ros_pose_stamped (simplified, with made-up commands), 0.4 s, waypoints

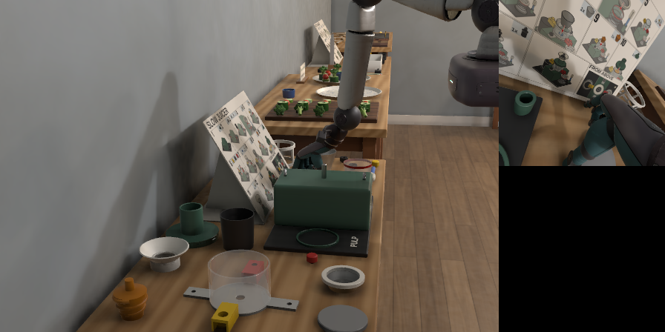R 517 -218 14, 0 0 -100, 93 -36 0, 72, tips 15 -12 123, 16 105 124, 6 44 74, -10 40 66, -21 39 60. Base. Camera 275 1449 603, 23 -92 -30, -97 -24 -3
pose: {position: {x: 0.5171, y: -0.2179, z: 0.0138}, orientation: {x: 0.825, y: 0.566, z: 0.002, w: 0.001}}
gripper: {position: 0.0720}
thumb: {thumb_x: 0.0151, thumb_y: -0.0123, thumb_z: 0.1230}
index: {index_x: 0.0156, index_y: 0.1055, index_z: 0.1238}
middle: {middle_x: 0.0060, middle_y: 0.0439, middle_z: 0.0744}
ring: {ring_x: -0.0100, ring_y: 0.0402, ring_z: 0.0664}
little: {little_x: -0.0215, little_y: 0.0392, little_z: 0.0598}
base: {forward: 0.0000, left: 0.0000, turn_left: 0.000}

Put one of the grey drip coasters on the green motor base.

pose: {position: {x: 0.5075, y: -0.2266, z: 0.0329}, orientation: {x: 0.786, y: 0.618, z: 0.001, w: 0.001}}
gripper: {position: 0.0709}
thumb: {thumb_x: 0.0149, thumb_y: -0.0120, thumb_z: 0.1231}
index: {index_x: 0.0157, index_y: 0.1057, index_z: 0.1242}
middle: {middle_x: 0.0061, middle_y: 0.0439, middle_z: 0.0743}
ring: {ring_x: -0.0107, ring_y: 0.0404, ring_z: 0.0663}
little: {little_x: -0.0215, little_y: 0.0392, little_z: 0.0600}
